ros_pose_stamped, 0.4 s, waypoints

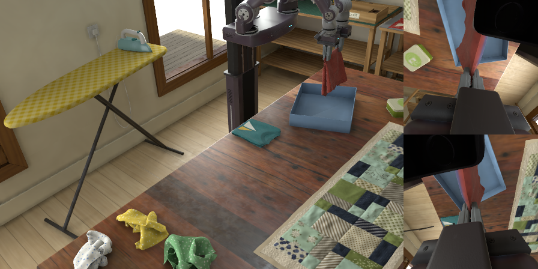R 467 -63 345, 1 0 -100, 100 7 1, 7. L 460 67 345, 1 0 -100, -100 -6 -1, 8. Base. Camera 1385 -1802 1214, -61 56 -56, 71 70 -9
right_pose: {position: {x: 0.4666, y: -0.0626, z: 0.3448}, orientation: {x: 0.684, y: 0.730, z: 0.005, w: 0.003}}
right_gripper: {position: 0.0072}
left_pose: {position: {x: 0.4604, y: 0.0672, z: 0.3449}, orientation: {x: -0.728, y: 0.686, z: -0.004, w: 0.003}}
left_gripper: {position: 0.0082}
base: {forward: 0.0000, left: 0.0000, turn_left: 0.000}

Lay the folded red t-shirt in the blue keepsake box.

right_pose: {position: {x: 0.3611, y: -0.0446, z: 0.3433}, orientation: {x: 0.555, y: 0.832, z: 0.003, w: 0.005}}
right_gripper: {position: 0.0046}
left_pose: {position: {x: 0.3092, y: 0.0761, z: 0.3439}, orientation: {x: -0.831, y: 0.556, z: -0.004, w: -0.003}}
left_gripper: {position: 0.0077}
base: {forward: 0.0000, left: 0.0001, turn_left: 0.000}
